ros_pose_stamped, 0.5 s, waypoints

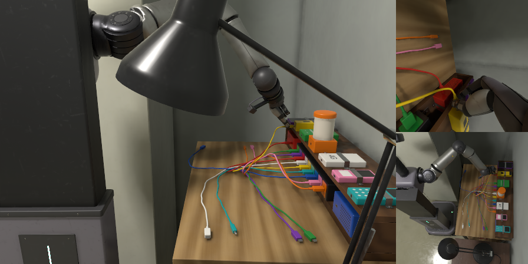R 251 -639 112, -12 -58 -81, 99 -5 -11, 0, tips 15 34 104, 13 48 106, 6 38 53, -9 36 47. Base. Camera -808 -350 392, 96 1 -28, 0 -100 -1
pose: {position: {x: 0.2507, y: -0.6393, z: 0.1124}, orientation: {x: 0.678, y: 0.667, z: -0.257, w: 0.172}}
gripper: {position: 0.0000}
thumb: {thumb_x: 0.0146, thumb_y: 0.0339, thumb_z: 0.1039}
index: {index_x: 0.0135, index_y: 0.0483, index_z: 0.1056}
middle: {middle_x: 0.0057, middle_y: 0.0377, middle_z: 0.0533}
ring: {ring_x: -0.0085, ring_y: 0.0359, ring_z: 0.0474}
base: {forward: 0.0000, left: 0.0000, turn_left: 0.000}

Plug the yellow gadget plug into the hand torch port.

pose: {position: {x: 0.2475, y: -0.6471, z: 0.1109}, orientation: {x: 0.677, y: 0.666, z: -0.260, w: 0.173}}
thumb: {thumb_x: 0.0188, thumb_y: 0.0685, thumb_z: 0.0821}
index: {index_x: 0.0214, index_y: 0.0138, index_z: 0.0831}
middle: {middle_x: 0.0057, middle_y: 0.0378, middle_z: 0.0532}
ring: {ring_x: -0.0085, ring_y: 0.0352, ring_z: 0.0474}
base: {forward: 0.0000, left: -0.0001, turn_left: 0.000}
